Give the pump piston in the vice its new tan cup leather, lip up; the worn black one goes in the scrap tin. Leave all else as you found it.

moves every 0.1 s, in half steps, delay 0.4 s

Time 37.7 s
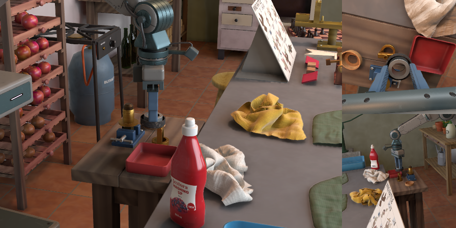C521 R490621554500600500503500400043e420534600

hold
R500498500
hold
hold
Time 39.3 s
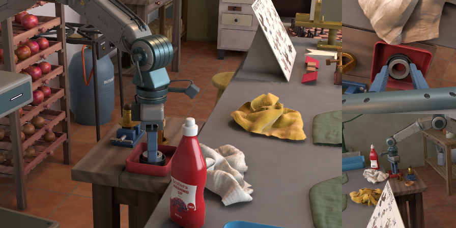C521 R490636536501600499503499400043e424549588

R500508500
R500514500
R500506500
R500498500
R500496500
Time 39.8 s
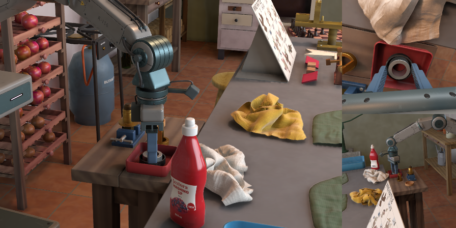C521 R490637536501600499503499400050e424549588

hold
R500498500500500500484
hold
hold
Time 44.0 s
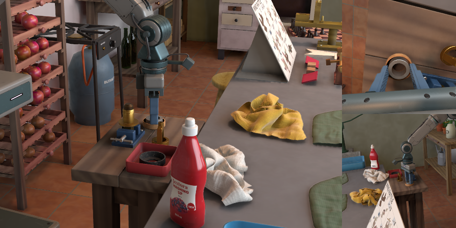C521 R490637593501600499503499400043e421530620

R500464500500498500500
R500456500502492496500
R503470500502480490500
R503486500503470485508
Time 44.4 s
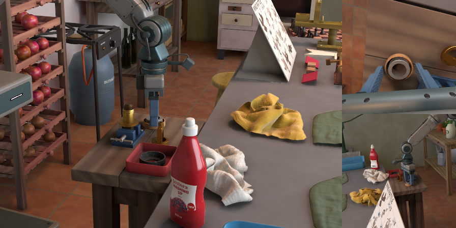C521 R490638593500600499503499400065e421530620

R501490502505466483500
R498492501506468482500
R497498500506468482500
R497504500506468482500
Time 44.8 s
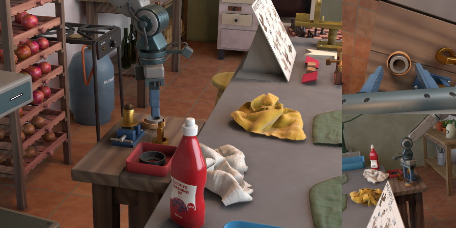C521 R490631593505600501513500401065e417526619

R500506500505468483500
R501510502504472486500
R501518502504480489500
R501518502502488493500
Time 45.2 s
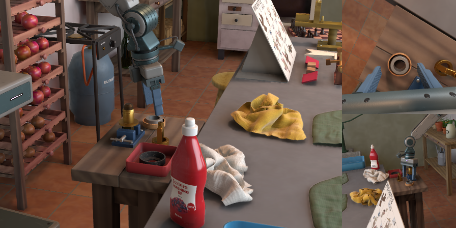C521 R490630593517598507536501407073e412522613

hold
hold
hold
hold
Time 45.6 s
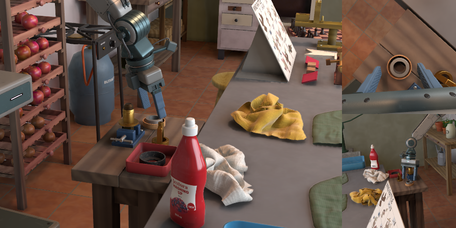C521 R490633593524596513551499414073e410521606

R500518500
R500536500
R499540498
R499528498
R500514500
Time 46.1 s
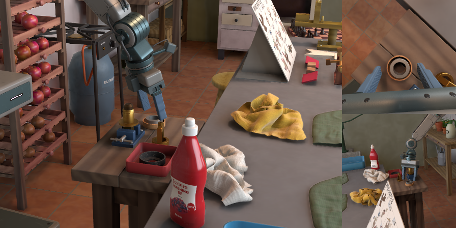C521 R490633593524596514552499415073e410522605

hold
R500500500
hold
hold
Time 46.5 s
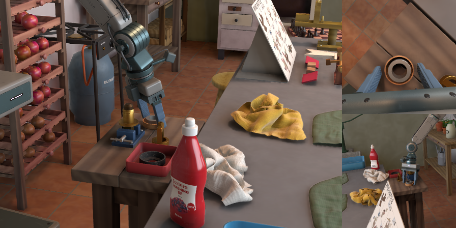C521 R490640593524596514553499415073e413525604

hold
R502500499
R502500499500500500479
R502500499
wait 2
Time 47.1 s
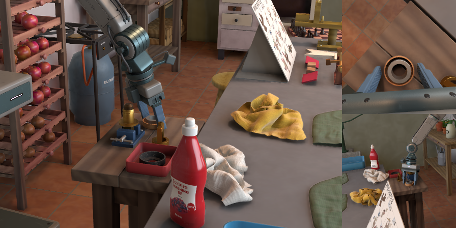C521 R490641593524596514552499415073e413525604

R500496500
R500476500500504500500
R499450498500510500500
R495432491500522500500
R491424482500532500500
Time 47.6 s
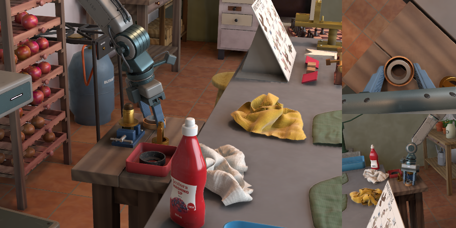C521 R490641593524596514552499415057e413525604

R483426473502536499500
R477430465502538499500
R471442454500538500500
R466452448498538501500e462474507
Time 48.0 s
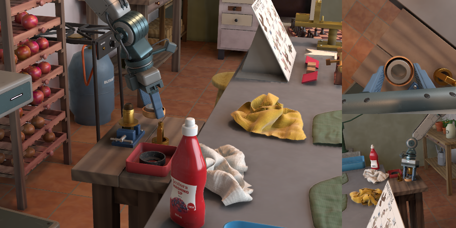C521 R490631592525596511543499410057e410521607

R459462440500536500500
R457474437500536500500
R462494446500532500500
R473512460500526500500
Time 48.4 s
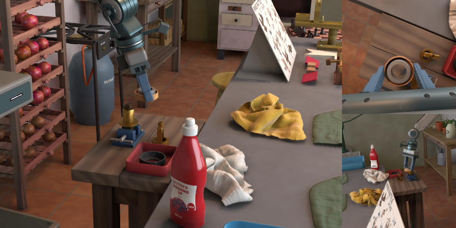C521 R485617584528596504517499402057e402514611

R483522475500516500500
R494522489
R499514498
hold
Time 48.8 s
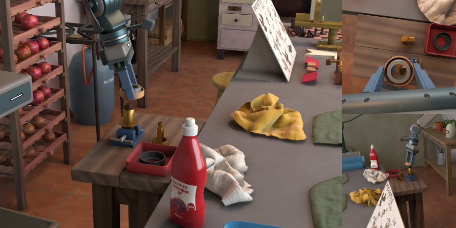C521 R477614572528596497493499400057e396510611

hold
hold
R500506503
R500514503
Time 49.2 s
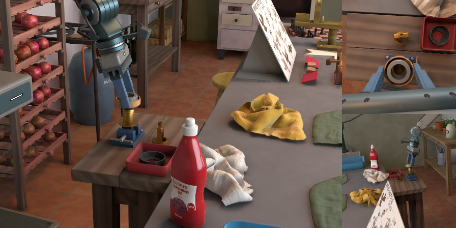C521 R475618570528596496488499401057e397511610

R500516503
R500512500
R499508498
hold
R499506498
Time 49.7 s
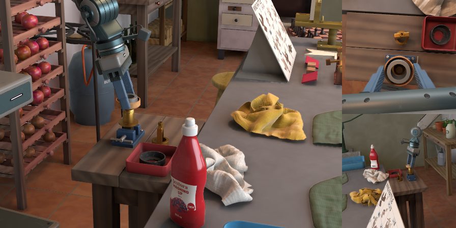C521 R475619570528596496488499401057e398511610

R499508498
hold
hold
R500500500
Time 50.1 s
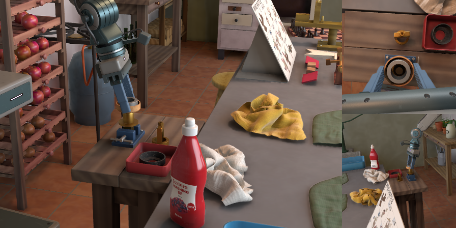C521 R475621570529596496488499401057e398512610

R500492500
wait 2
R500502500
R500506500
R499506498
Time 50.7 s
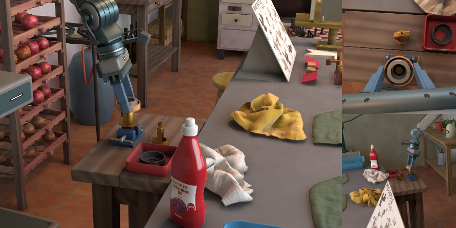C521 R475620570528596496488499401057e398512610

R499504498
R499506498
R497506500
hold
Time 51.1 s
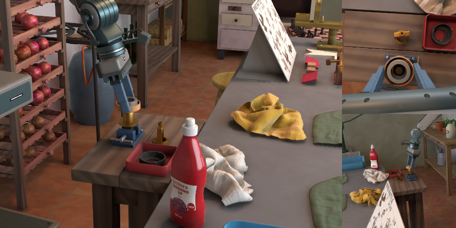C521 R475621570528596496488499401057e398512610

hold
hold
R498516501
R498532501
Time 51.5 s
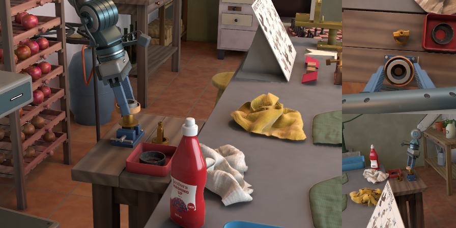C521 R475622570529596496488499401057e399512609

R500536500
R500526500
R500512500
R498504501
hold
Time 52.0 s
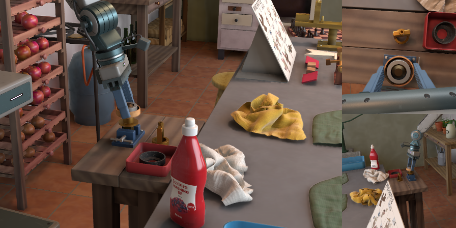C521 R475625570529596496488499401057e400513608

hold
R498502501500500500513
hold
hold
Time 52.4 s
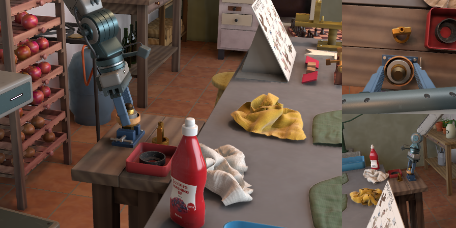C521 R475628570528596496488499401057e402515608

hold
R502488499
R503468500501500502500
R519460495502500509500
R550468485502500522500
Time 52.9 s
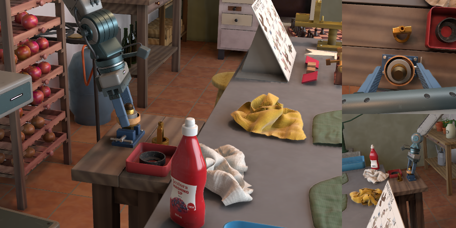C521 R475629570528596496488499401070e402515608

R575488478504498530488
R582502477504498533500
R566514480503500529500
R544526488501500520500
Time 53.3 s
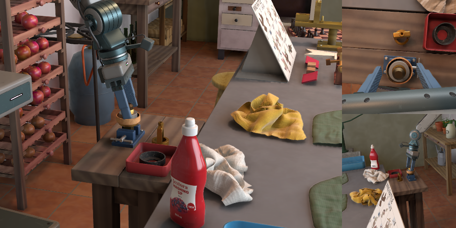C521 R477623570525597497488500401070e401514609

R522524492500500510500
R507512497
hold
hold
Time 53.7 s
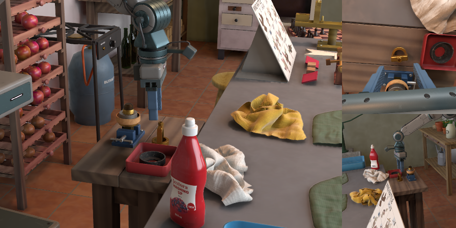C521 R492624566503600499489499401058e419530608

hold
R500524500
R498548501
R498560501
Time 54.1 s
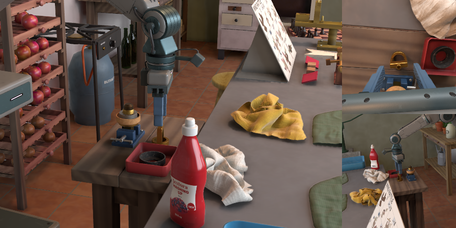C521 R494626565500600499489499401058e423536607

R497552500
R497532500
hold
hold
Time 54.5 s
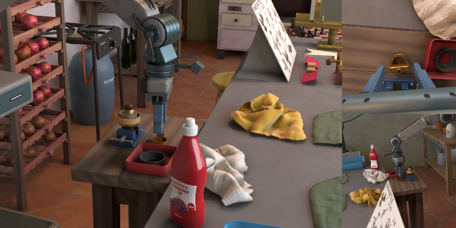C521 R494633565500600499489499401058e424537607

hold
R502500499500500500460
R500500500500500500460
R500500500500500500460
R500500500500500500490
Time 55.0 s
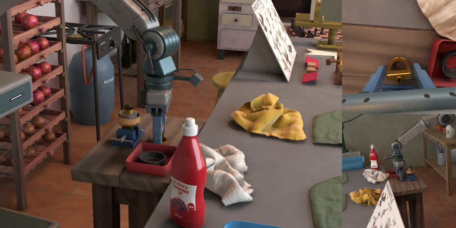C521 R494638565500600499489499401058e426540606

R500494500500498500490
R500470500500494500490
R498440501500488500500
R487414503500478500500e465452498
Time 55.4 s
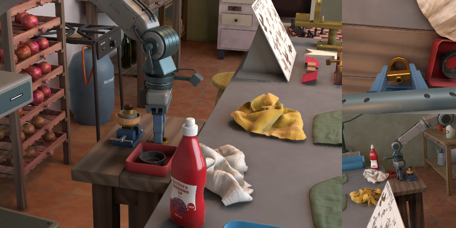C521 R494638565500600499489499401040e426540606

R472400507500468500500
R449402513500464500500
R431418520500462500500
R422452522501464502500
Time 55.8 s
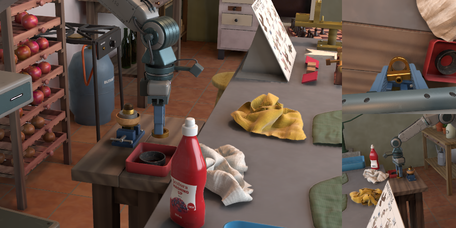C521 R493630565500600499495499400041e424537606

R425482519501468502500
R452508513501480502500
R479518506
R498516501
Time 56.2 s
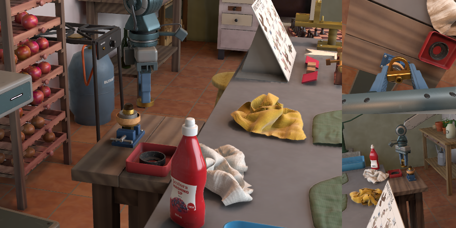C521 R482612568501600499521499402041e412523608

hold
hold
hold
R500514497
